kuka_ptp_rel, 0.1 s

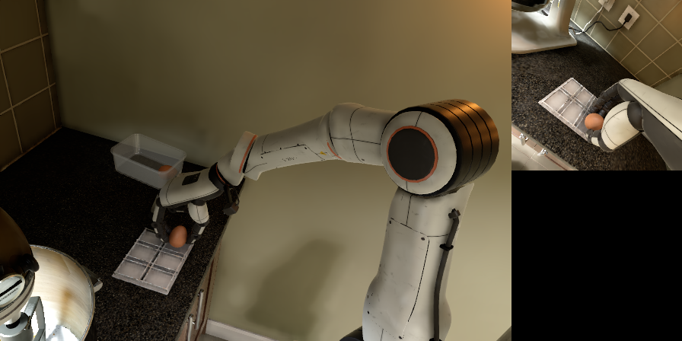R joints 44 8 123 43 41 -101, 496 -262 949, 0 0 -100, 100 10 0, 35, tips 21 38 176, 34 95 178, 9 93 177, -14 58 83, -30 58 76. Torso joints 516. Camera 282 359 1651, 8 -81 -59, -96 -23 17

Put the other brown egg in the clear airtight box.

PTP_REL {A1 0.21, A2 -0.07, A3 -1.98, A4 -2.58, A5 1.69, A6 2.00}
GRIP(19.4)
SET_little({little_x -0.1, little_y 0.3, little_z -1.0})
